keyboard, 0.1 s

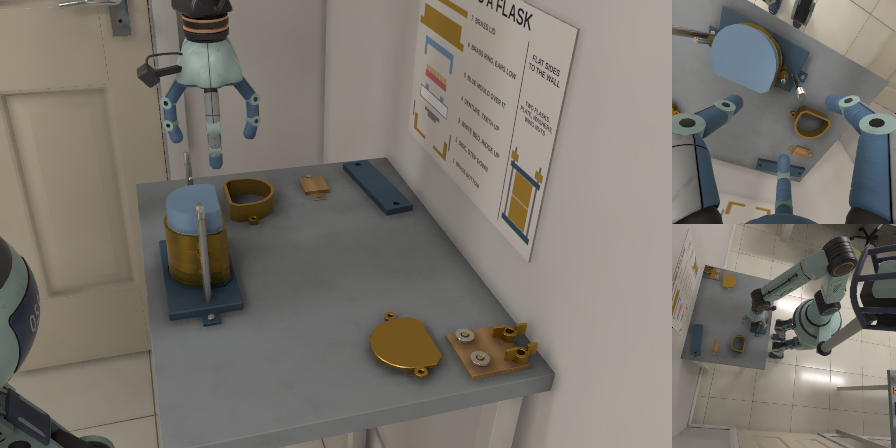R -162 425 904, 0 100 0, -19 1 98, 102, tips 0 -59 147, 51 30 147, -51 29 147. Base. Camera 605, 1 53 85, 100 -3 0

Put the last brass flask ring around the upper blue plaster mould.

> d6 f14 w22 q6
